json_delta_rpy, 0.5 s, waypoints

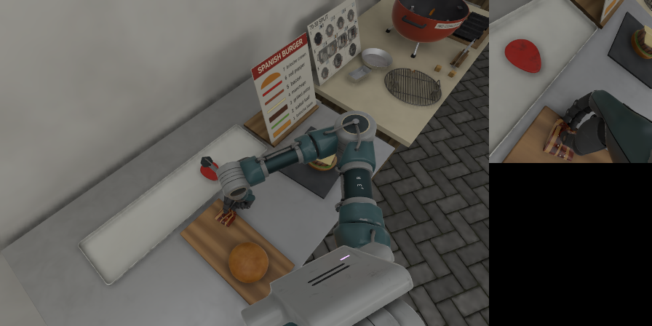R 437 -157 34, -1 43 -90, 14 -89 -43, 10, tips 15 34 124, 24 61 125, 6 57 126, -10 40 66, -21 39 60. Base. Camera 127 94 878, 40 -40 -83, -66 -75 4

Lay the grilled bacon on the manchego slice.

{"arm": {"position": {"x": 0.4, "y": -3.3, "z": -1.6}, "rotation": {"roll": -1.2, "pitch": 0.0, "yaw": 0.0}, "grip": 0.00, "thumb": {"thumb_x": 0.1, "thumb_y": 9.3, "thumb_z": 0.1}, "index": {"index_x": 0.0, "index_y": -8.6, "index_z": 0.1}, "middle": {"middle_x": 0.1, "middle_y": -11.0, "middle_z": -0.7}, "ring": {"ring_x": -0.7, "ring_y": 0.0, "ring_z": -0.3}, "little": {"little_x": 0.4, "little_y": 0.1, "little_z": 0.4}}}
